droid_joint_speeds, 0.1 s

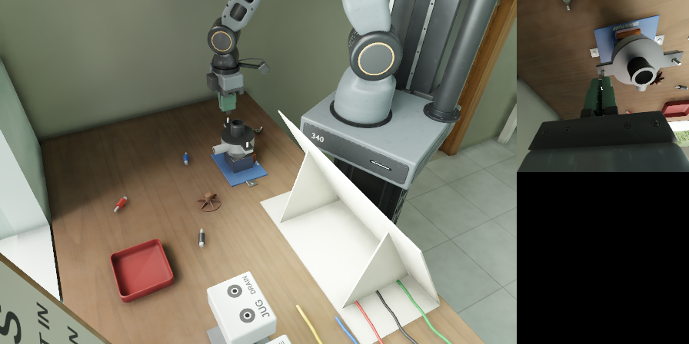R joints 59 20 129 0 31 -34, 242 -297 166, 0 -1 -100, 42 91 0, 4. Torso joints 575. Base. Camera 904 331 722, -59 -47 -66, -62 78 1

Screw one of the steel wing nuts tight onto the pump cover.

[-0.01, 0.09, -0.03, 0.00, -0.05, 0.01, 1.00, 0.000, 0.000, 0.000, 0.00]
